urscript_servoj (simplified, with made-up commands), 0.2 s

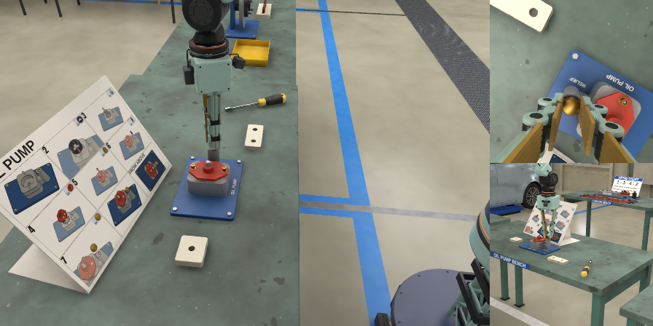R joints 6 48 92 0 40 -27, 874 -94 111, 0 0 -100, -36 93 0, 24. Torso joints 153. Camera 714 712 691, 7 -77 -63, -99 -10 2
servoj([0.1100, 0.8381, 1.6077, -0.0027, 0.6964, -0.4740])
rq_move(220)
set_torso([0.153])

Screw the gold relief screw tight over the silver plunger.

servoj([0.1101, 0.8383, 1.6071, -0.0021, 0.6973, -0.1256])
rq_move(226)
